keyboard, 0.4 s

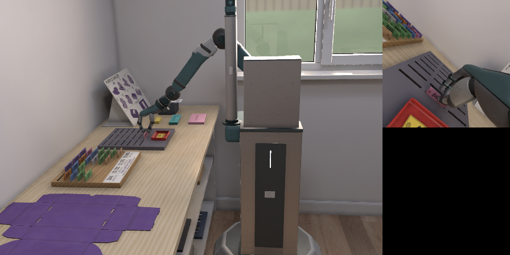R -257 639 1964, -17 98 3, -97 -18 15, 9, tips 15 35 125, 24 59 126, 6 59 125. Base. Camera 698, -1 31 95, 100 4 0

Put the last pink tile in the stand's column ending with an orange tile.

> f12
